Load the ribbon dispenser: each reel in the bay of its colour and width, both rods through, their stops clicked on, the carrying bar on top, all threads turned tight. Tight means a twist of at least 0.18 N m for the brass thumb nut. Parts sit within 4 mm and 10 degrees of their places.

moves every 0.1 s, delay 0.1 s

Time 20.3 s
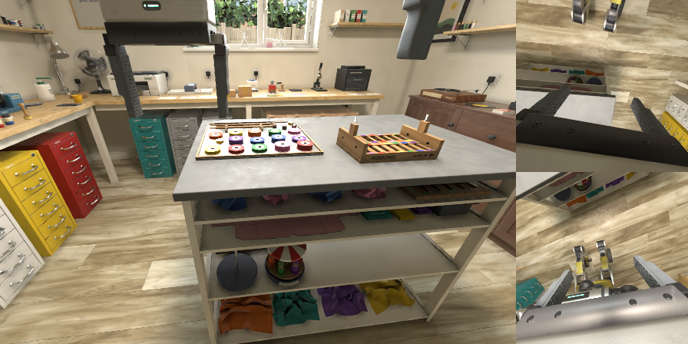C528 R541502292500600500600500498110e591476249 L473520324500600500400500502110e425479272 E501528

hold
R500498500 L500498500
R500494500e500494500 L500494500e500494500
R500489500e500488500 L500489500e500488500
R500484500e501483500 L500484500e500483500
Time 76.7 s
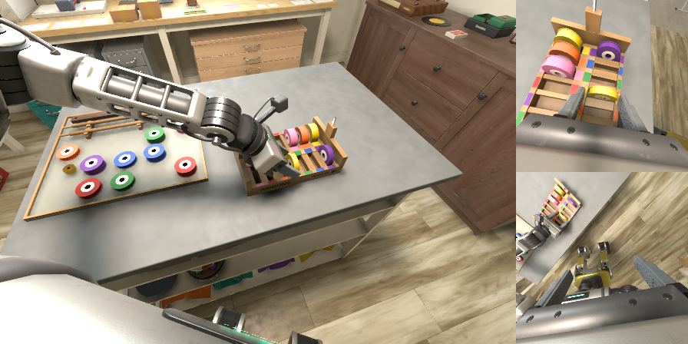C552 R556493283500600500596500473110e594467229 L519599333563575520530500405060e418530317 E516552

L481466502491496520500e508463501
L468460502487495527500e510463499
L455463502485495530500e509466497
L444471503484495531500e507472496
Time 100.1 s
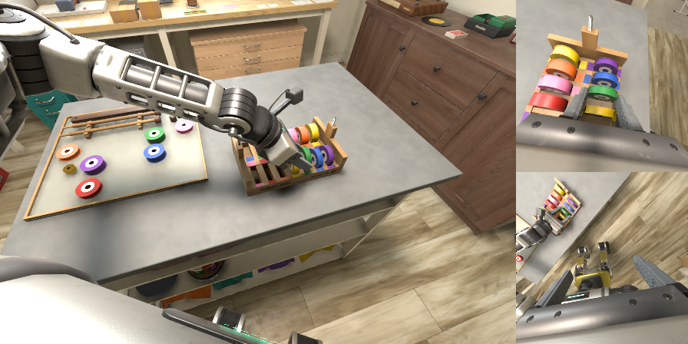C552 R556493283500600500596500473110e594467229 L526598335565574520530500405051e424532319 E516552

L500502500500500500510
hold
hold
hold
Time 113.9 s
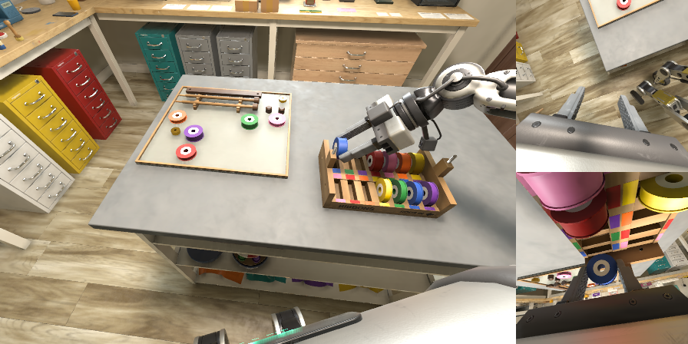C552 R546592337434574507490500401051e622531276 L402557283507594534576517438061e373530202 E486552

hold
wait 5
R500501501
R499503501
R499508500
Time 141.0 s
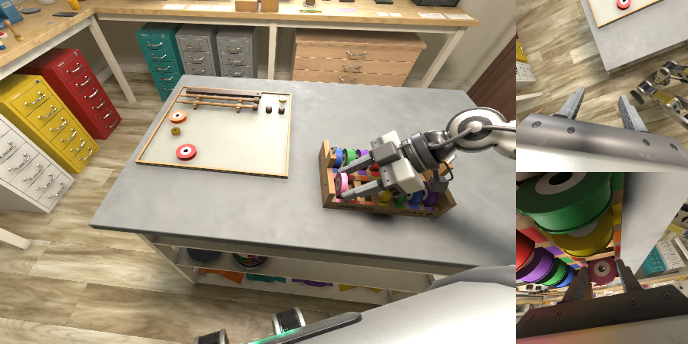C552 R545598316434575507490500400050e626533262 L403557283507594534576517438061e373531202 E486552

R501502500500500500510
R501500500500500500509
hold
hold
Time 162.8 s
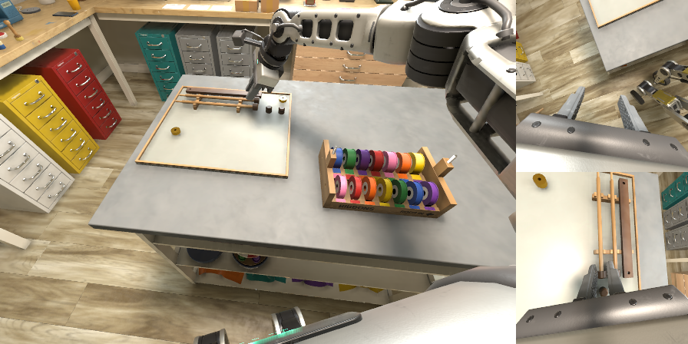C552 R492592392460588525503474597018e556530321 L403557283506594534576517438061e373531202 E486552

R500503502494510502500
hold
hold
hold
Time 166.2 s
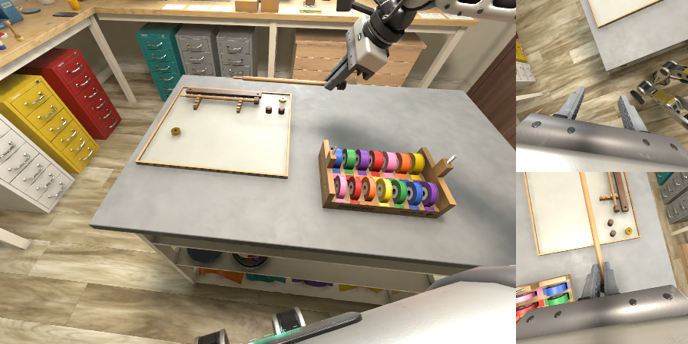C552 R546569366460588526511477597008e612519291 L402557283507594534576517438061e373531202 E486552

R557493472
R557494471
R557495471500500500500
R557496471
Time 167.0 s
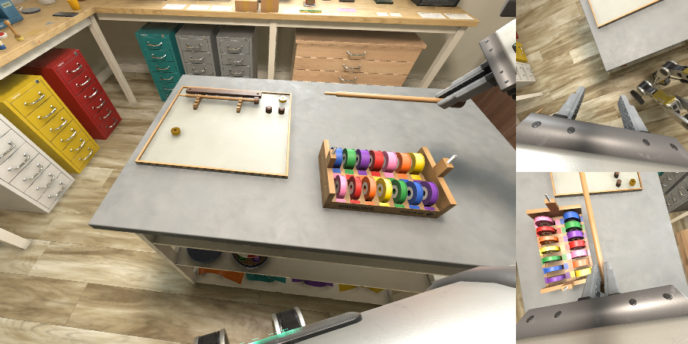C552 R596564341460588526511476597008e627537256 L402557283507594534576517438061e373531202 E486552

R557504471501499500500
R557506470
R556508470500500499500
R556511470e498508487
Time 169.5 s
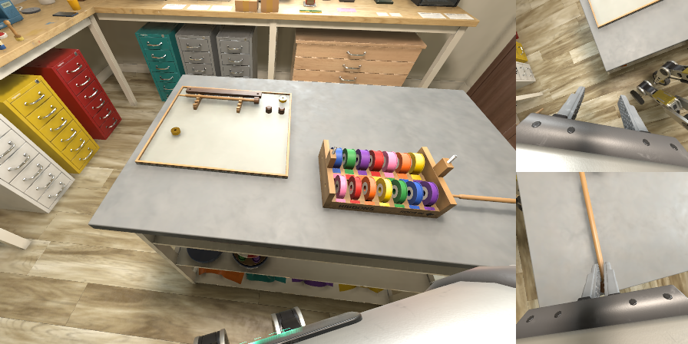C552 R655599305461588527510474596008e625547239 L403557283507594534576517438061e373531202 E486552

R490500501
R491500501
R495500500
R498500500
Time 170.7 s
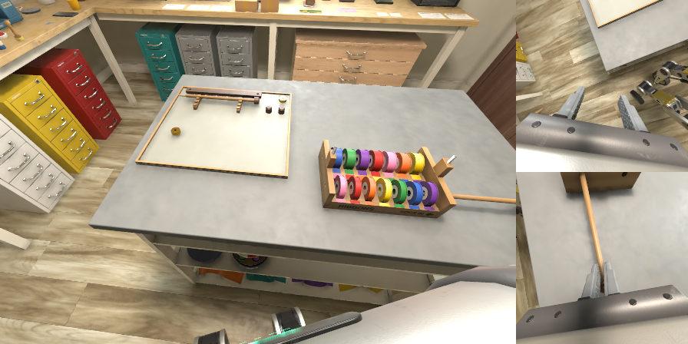C552 R635599307461588527510474596008e622552229 L403557283507594534576517438061e373531202 E486552

R465500503e495505489
R465500504e496504492
R465500504e497503493
R465500504e497502494
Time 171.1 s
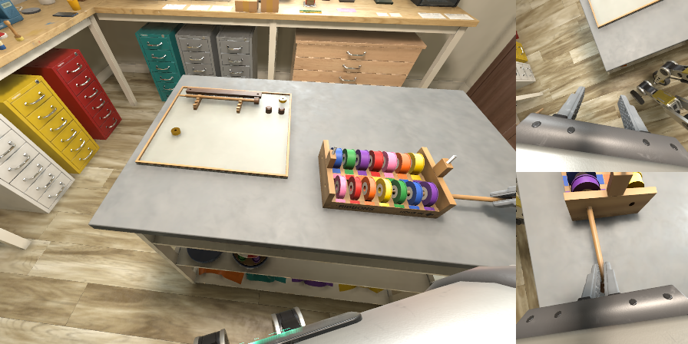C552 R619599309461588528510474596008e620553224 L403557283506594534576517438061e373531202 E486552

R466500503e498502496
R466500504e499501498
R469500503e499501499
R475500502e499502500
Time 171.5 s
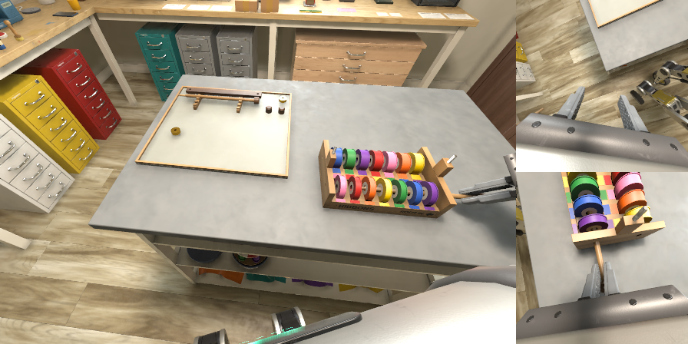C552 R606599310461588527510474596008e619554223 L403557283507594534576517438061e373531202 E486552

R486500501e500501500
R496500500500500501520
hold
hold
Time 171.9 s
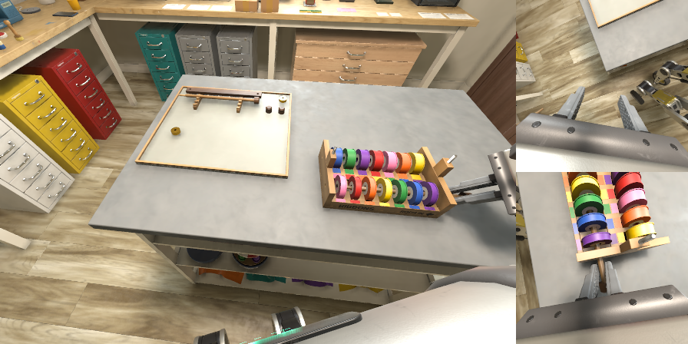C552 R601599310460588528510474596028e619554223 L403557283507594534576517438061e373531202 E486552

hold
R501500500
R508500500
R515500499
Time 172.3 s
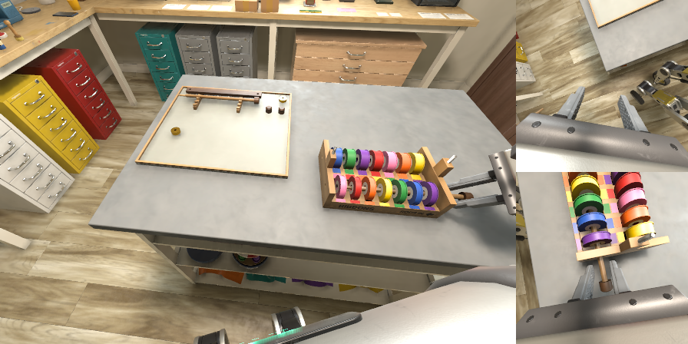C552 R602599310460587528510474596028e619554223 L403557283507594534576517438061e373531202 E486552

R521501498
R525501498e500500501
R523501498e500501502
R518501498e500501501
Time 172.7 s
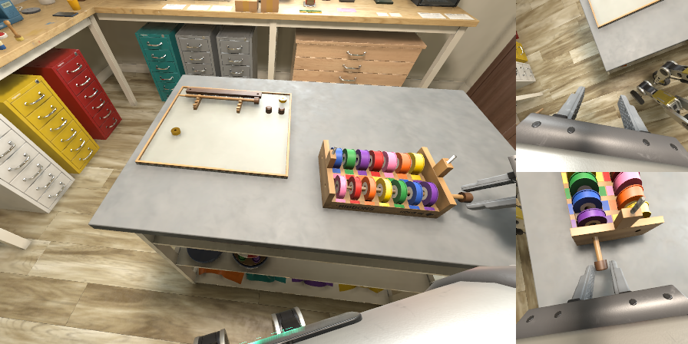C552 R612600309460587528510474596028e620554224 L402557283507594534576517438061e373531202 E486552

R510500499
hold
R500500500500500499500
R500500500500500499472
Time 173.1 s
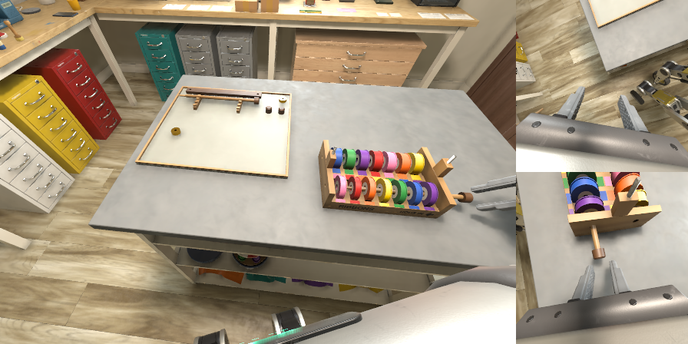C552 R615600309460588528510474596028e620554224 L403557283507594534576517438061e373531202 E486552

hold
hold
hold
R498500500
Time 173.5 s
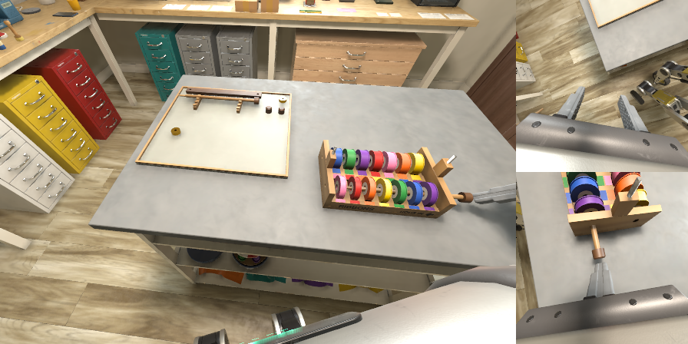C552 R615600309461588528510474596000e620554224 L402557283507594534576517438061e373531202 E486552

R490500501
R482500502
R478500502
R478500502e499502499
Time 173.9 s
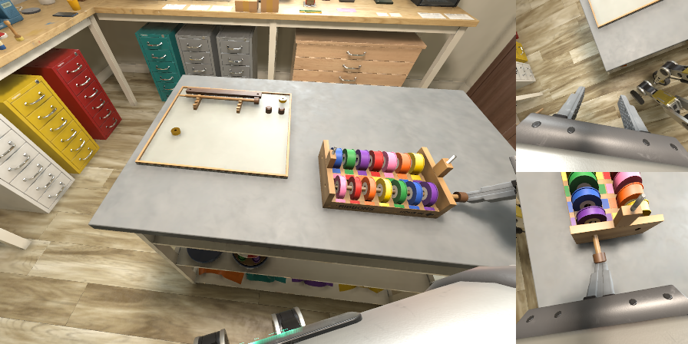C552 R609600310461588528510474596000e620553223 L403557283507594534576517438061e373531202 E486552

R482500502e499503500
R488500502e499503500
Re500501500
R499500500
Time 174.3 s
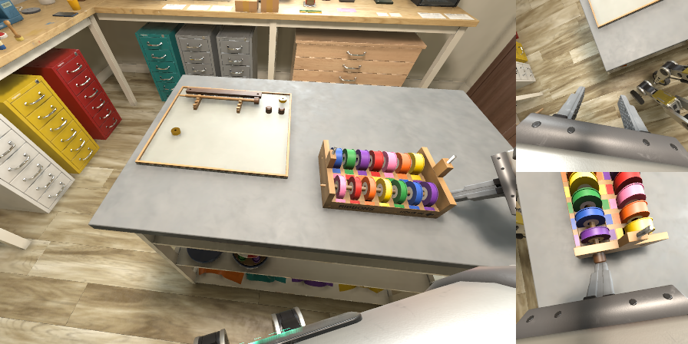C552 R603600310461588528510474596000e619554223 L403557283507594534576517438061e373531202 E486552

hold
R499500500
R500499500
R505490500
R511478502501500500500
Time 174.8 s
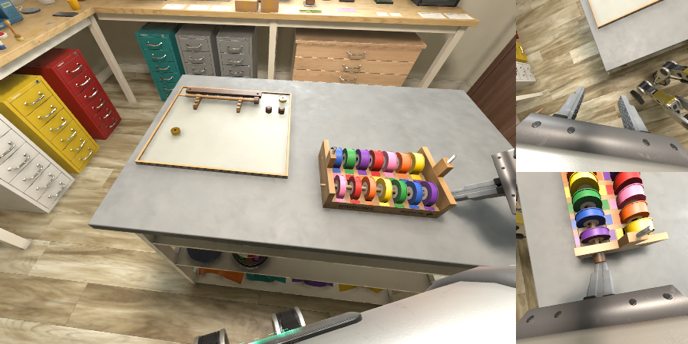C552 R604598310461588528510474596000e620553223 L403557283507594534576517438061e373531202 E486552

R513464507502500500500e504495508
R509455514502500500517e507494517
R494458526502500500500
R478466534502500500500
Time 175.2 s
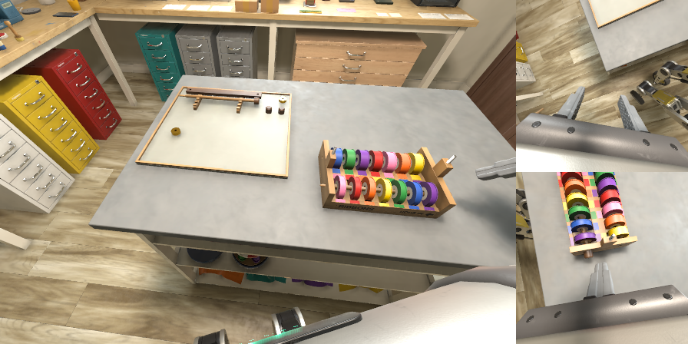C552 R606581317461587530510471595017e623550231 L402557283506594534576517438061e373531202 E486552

R466477538
R459486539502500500500e508484539
R456492538e505484541
R455496537502500500500
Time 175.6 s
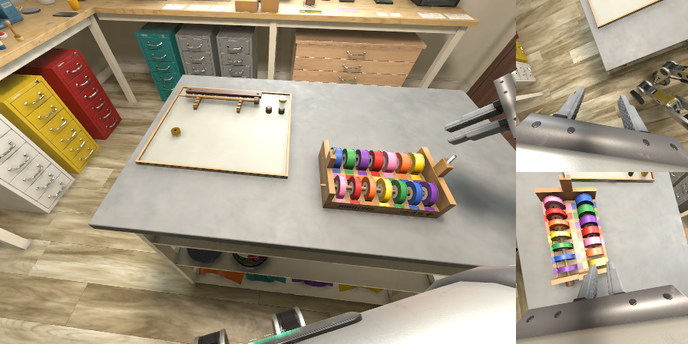C552 R589573334461586532510469595017e627542248 L403557283506594534576517438061e373531202 E486552

R454500536
R453502536502501500500
R453504536
R453505535
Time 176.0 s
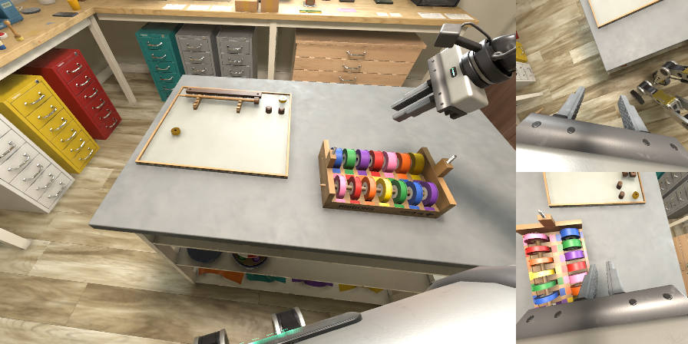C552 R568573350462586534510468594017e624530269 L402557283506594534576517438061e373531202 E486552

R454506534502500500500
R454508534e475478547
R453509534e469479547
R453509535502501500500
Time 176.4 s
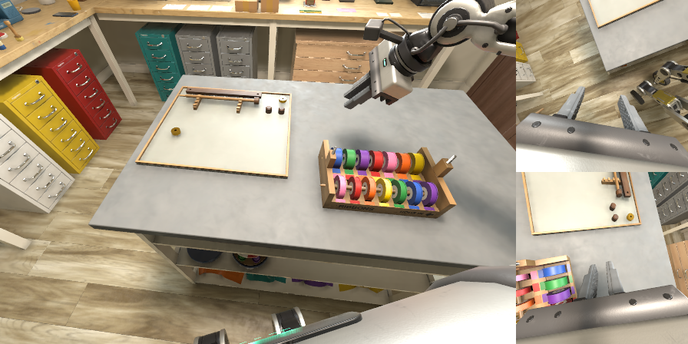C552 R546576365462585535510466594017e613520291 L403557283506594534576517438061e373531202 E486552

R453511534
R453511533502500500500
R454512533502500500500
R454512534502500500500
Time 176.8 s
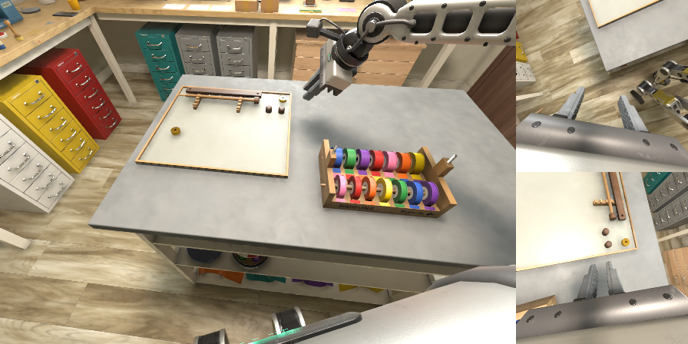C552 R525581379462585537510465593017e594518308 L403556283506594534576517438061e373531202 E486552

R453513533502500500500
R453514533502501500500
R455516532503501500500
R458517530503500500500
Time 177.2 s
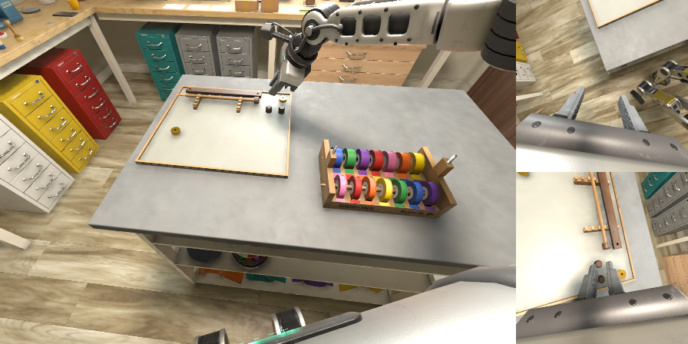C552 R504587393462584539511462592017e571524319 L403556283506594534576517438061e373531202 E486552

R468515524503500499500
R480512516
R492507509502501500500
hold
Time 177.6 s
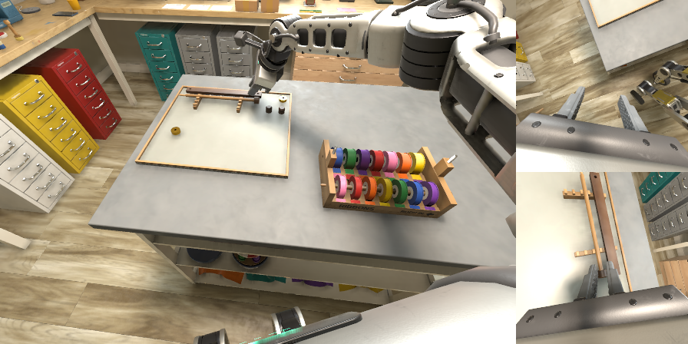C552 R493593400463583541511460591017e556530321 L403557283506594534576517438061e373531202 E486552

R501500501501500500500
hold
hold
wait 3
R501500501
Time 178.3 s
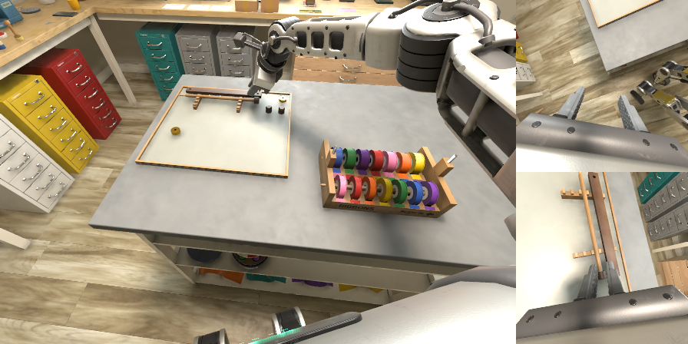C552 R493593401462583542511459591017e556530322 L403557283507594534576517438061e373531202 E486552

hold
hold
hold
R498508501
R496517502
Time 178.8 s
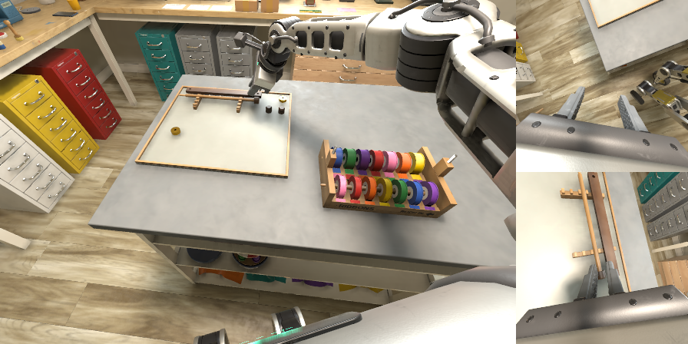C552 R494593401462583542511459591017e556530322 L402557283507594534576517438061e373531202 E486552

R494519503
R495516505
R495514505
R496511505
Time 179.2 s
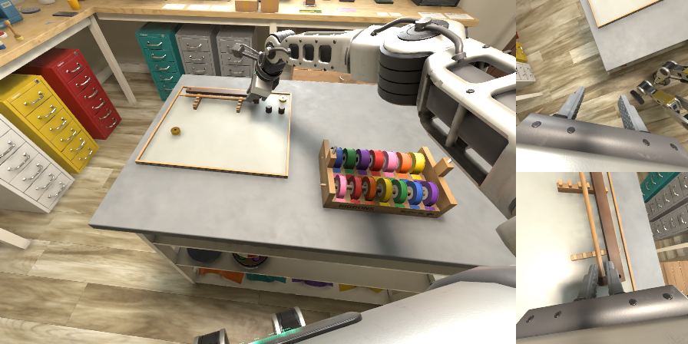C552 R492600402462583541511459591017e550536321 L403557283507594534576517438061e373531202 E486552

R497506503
hold
hold
R500500500500500500483
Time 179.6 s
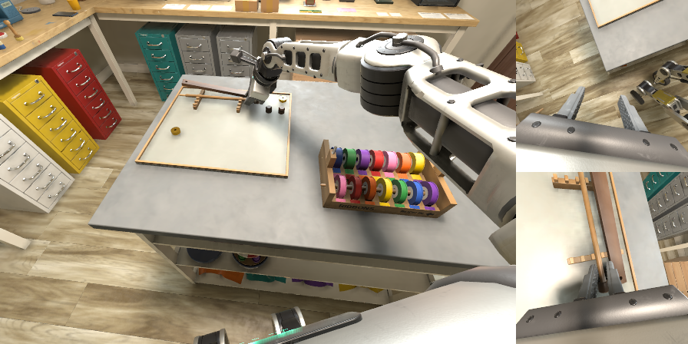C552 R490603404462583542511459591017e546539321 L402556283506594534576517438061e373531202 E486552

hold
hold
hold
hold
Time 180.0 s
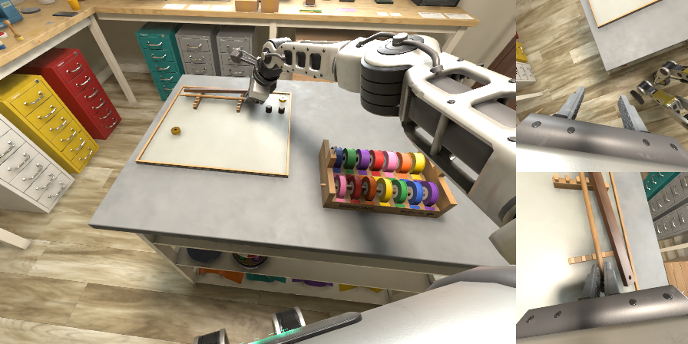C552 R490603404463583542511459591008e546539321 L403557283507594534576517438061e373531202 E486552

hold
hold
R501486499
R505473498
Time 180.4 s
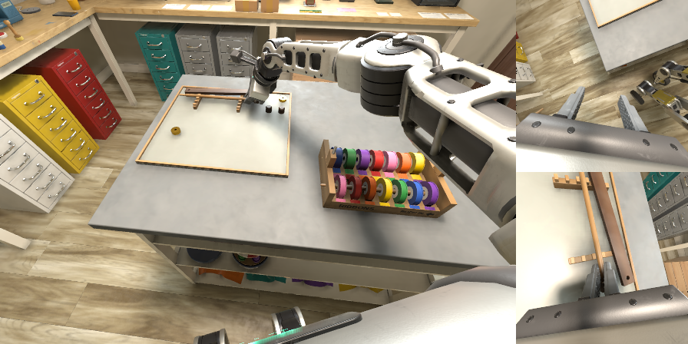C552 R490603403463583541511459591008e548538321 L403557283507594534576517438061e373531202 E486552

R521471492501500500500
R536476485
R546479481501499500500e559471491
R550482478
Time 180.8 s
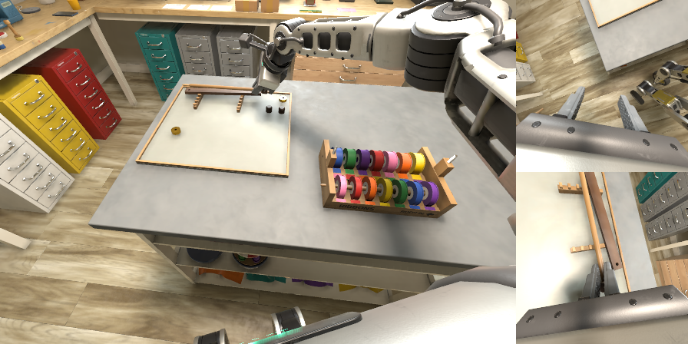C552 R501590399463582543511458590008e568525320 L402557283507594534576517438061e373531202 E486552

R553485476500500500500
R554486476500500500500
R554487477
R554488477501500500500
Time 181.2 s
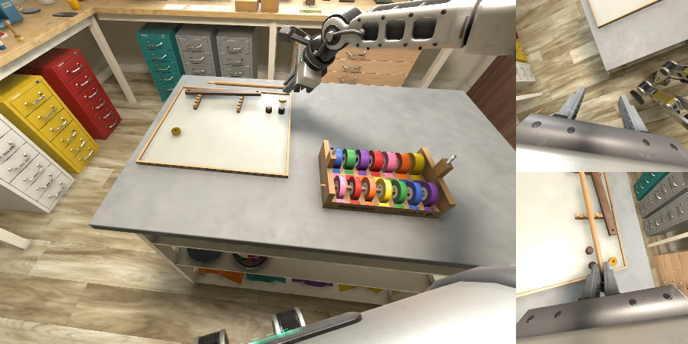C552 R525584389463582544510457590008e592520310 L402557283507594534576517438061e373531202 E486552

R554489476
R554489477
R554489477500499500500
R555490476
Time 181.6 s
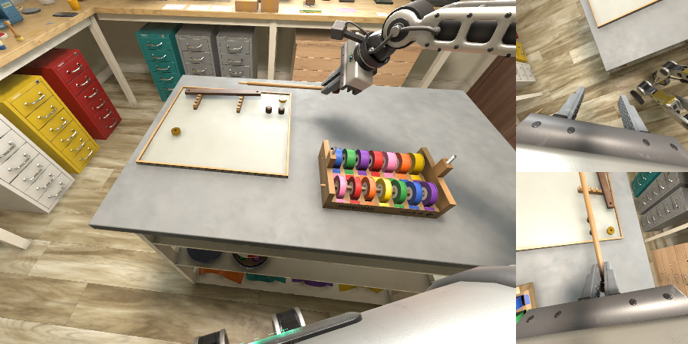C552 R549579379462581545510456589008e611522293 L402557283507594534576517438061e373531202 E486552

R555491476
R554492477
R554493477501500499500
R555493477
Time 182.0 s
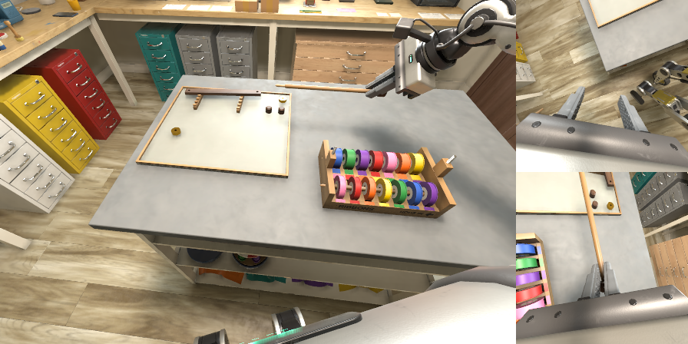C552 R570575369462581545510455589008e620526279 L402557283507594534576517438061e373531202 E486552

R555494476
R554496476500500500500e507517466
R554496476e505518470
R554497476
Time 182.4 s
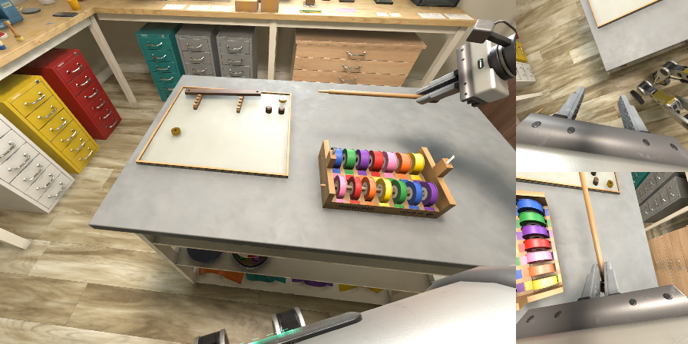C552 R598572357463580546510454588008e626535259 L403557283507594534576517438061e373531202 E486552

R554499476500500500500
R554501475501500500500
R554502475
R554504475e500506492
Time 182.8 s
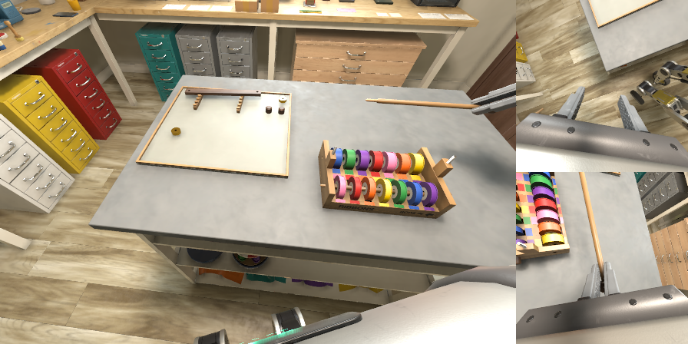C552 R622572346462580547510453588008e627539250 L403557283507594534576517438061e373531202 E486552

R553508475500500499500e499506494
R552511475501500499500e500503498
R550517475e500501502
R547524476501500499500e500500506
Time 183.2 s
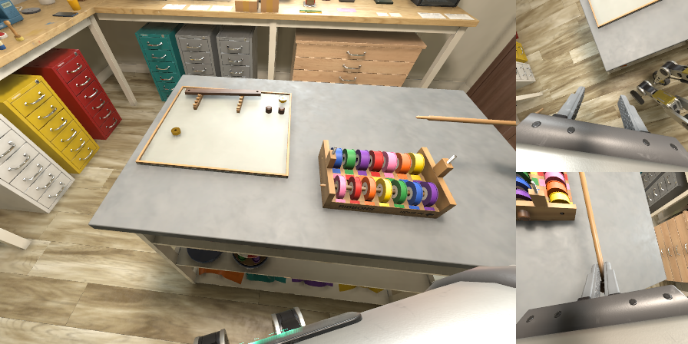C552 R646576335462579548509452587008e627541249 L403557283507594534576517438061e373531202 E486552

R536534480e499503507
R524544484501500499500
R511543490
R500534496501500499500
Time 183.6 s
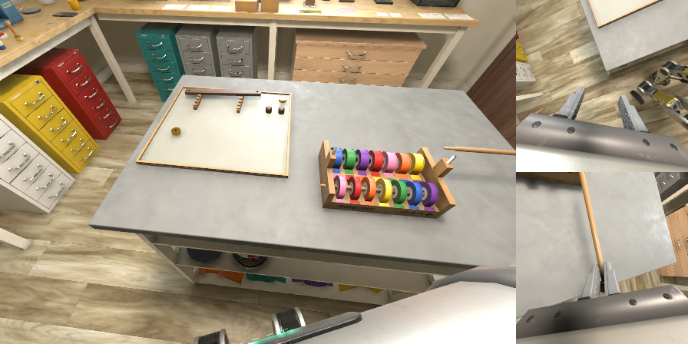C552 R659590327462579549509451587008e626542252 L402557283507594534576517438061e373531202 E486552

R496520500
R498507500
hold
hold
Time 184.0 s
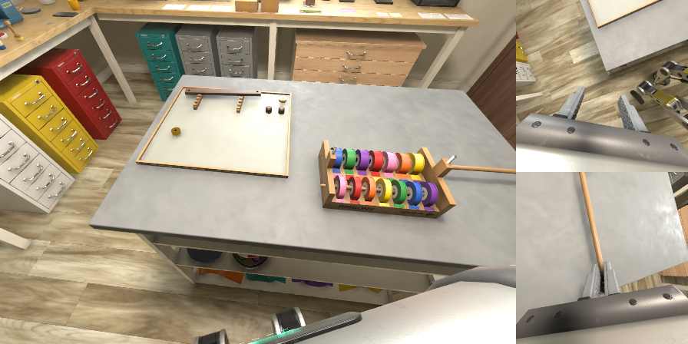C552 R659599326463579549508450586008e626545251 L402557283507594534576517438061e373531202 E486552

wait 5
R499500500500500501500
R497500500
R493500501
R491500501
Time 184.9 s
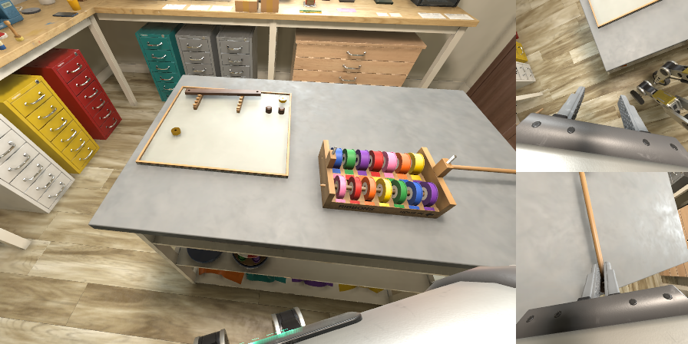C552 R658599326462578549509450586008e626545251 L402557283507594534576517438061e373531202 E486552

R490500501
R490500501
R494499501
R498500500
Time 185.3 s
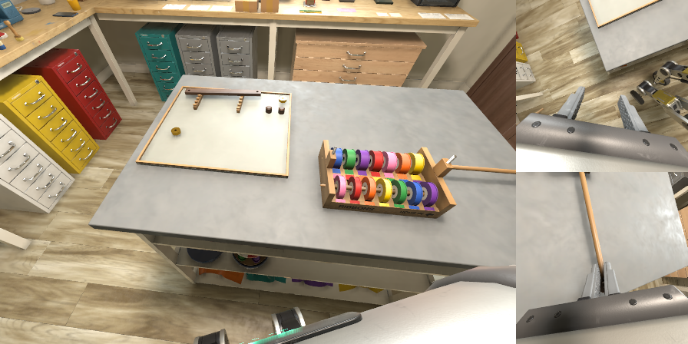C552 R654599327462578549509450586008e626546247 L402557283507594534576517438061e373531202 E486552

hold
hold
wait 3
R499500499
hold
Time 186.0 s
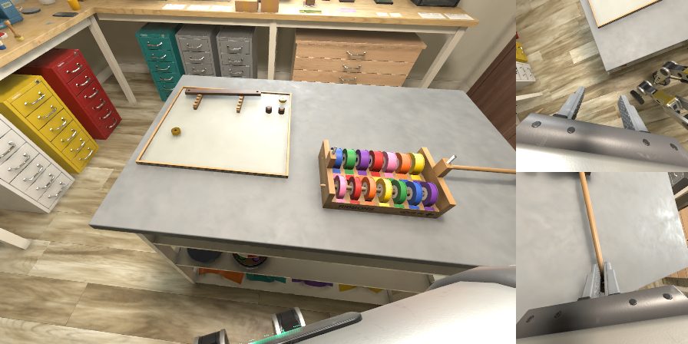C552 R653599327462578549509450586008e626546246 L403557283507594534576517438061e373531202 E486552

hold
hold
R489500501
R478500503e497507484
